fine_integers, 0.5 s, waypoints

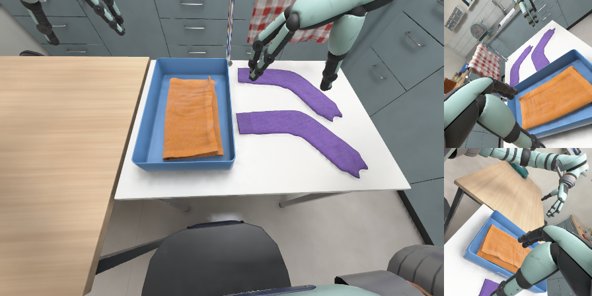R 398 -123 253, -1 0 -100, 31 95 0, 81, tips 13 -11 103, 18 89 104, 3 89 105. L 523 181 252, 0 0 -100, -30 95 0, 81, tips 12 10 103, 18 -89 104, 3 -90 105. Base. Head -6 46. Camera 228 -8 393, 44 -7 -90, -9 -100 3
39804,-12340,25276,-4851,-30979,43,8060,1268,-1068,10319,1777,8886,10432,327,8920,10543,52313,18055,25186,4722,-31031,57,8060,1233,1045,10313,1757,-8869,10437,328,-8965,10545,0,0,0,-997,7977

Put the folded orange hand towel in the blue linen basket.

done
